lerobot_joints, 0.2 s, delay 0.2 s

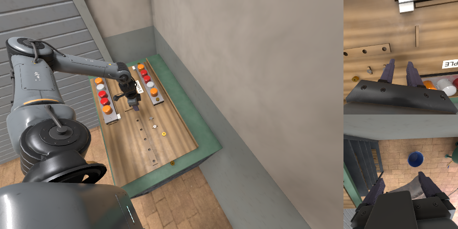R joints -36 132 16 130 -49 9 153, 363 -336 267, 0 0 -100, 0 -100 0, 94. L joints 49 96 -86 105 -54 -5 71, 268 564 108, 0 0 -100, 45 89 0, 34. Torso joints 596. Base. Head 55 61. Camera 197 54 832, 27 40 -87, 82 -57 0
{"right_j1.pos": -35.7, "right_j2.pos": 131.6, "right_j3.pos": 16.4, "right_j4.pos": 130.2, "right_j5.pos": -49.3, "right_j6.pos": 9.3, "right_j7.pos": 152.9, "right_grip.pos": 100, "left_j1.pos": 49.1, "left_j2.pos": 95.9, "left_j3.pos": -85.6, "left_j4.pos": 105.2, "left_j5.pos": -53.6, "left_j6.pos": -5.4, "left_j7.pos": 71.3, "left_grip.pos": 36, "t1.pos": 596.3, "forward.pos": 0.0, "left.pos": 0.0, "turn_left.pos": 0.0, "pan.pos": 55.5, "tilt.pos": 61.0}

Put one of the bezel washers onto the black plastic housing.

{"right_j1.pos": -35.6, "right_j2.pos": 131.6, "right_j3.pos": 16.4, "right_j4.pos": 130.2, "right_j5.pos": -49.3, "right_j6.pos": 9.3, "right_j7.pos": 152.8, "right_grip.pos": 100, "left_j1.pos": 49.7, "left_j2.pos": 88.0, "left_j3.pos": -83.4, "left_j4.pos": 107.3, "left_j5.pos": -57.9, "left_j6.pos": -10.6, "left_j7.pos": 95.1, "left_grip.pos": 36, "t1.pos": 596.2, "forward.pos": -0.2, "left.pos": 0.0, "turn_left.pos": 0.0, "pan.pos": 55.4, "tilt.pos": 61.0}
